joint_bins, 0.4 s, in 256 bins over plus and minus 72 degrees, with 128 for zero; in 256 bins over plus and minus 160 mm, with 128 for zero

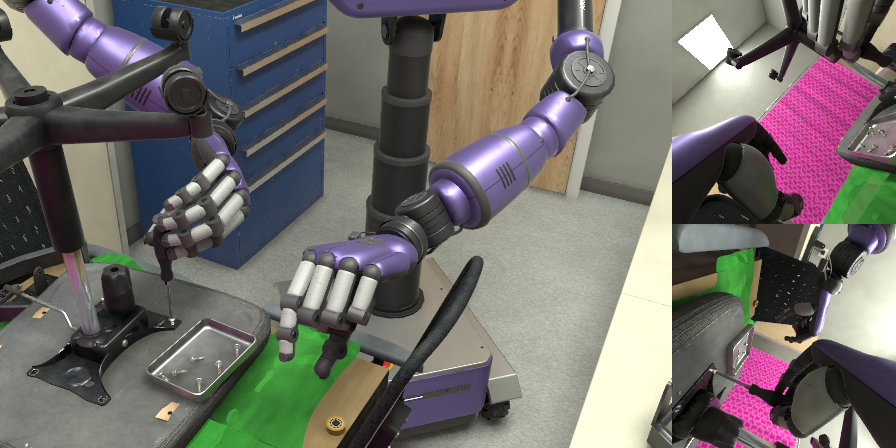R joints 1 84 -58 136 -50 -78 41, 535 -652 913, 58 -78 -23, 81 58 7, 26, tips 25 55 218, 37 106 219, 6 108 219, -21 102 213, -48 106 191. L joints 59 -15 -92 49 119 19 -69, 811 -475 846, 55 -51 -66, -27 64 -72, 45, tips 27 -33 218, 27 -132 220, 11 -76 130, -17 -70 116, -37 -68 104. Torso joints 506. Camera 1647 -705 1605, -81 26 -52, 29 96 2

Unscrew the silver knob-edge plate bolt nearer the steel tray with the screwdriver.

122 151 121 117 86 154 171 16 128 128 128 128 128 128 128 128 128 128 128 128 128 128 128 128 128 128 128 128 128 128 68 128 128 128 128 128 128 128 128 128 128 128 128 128 128 128 128
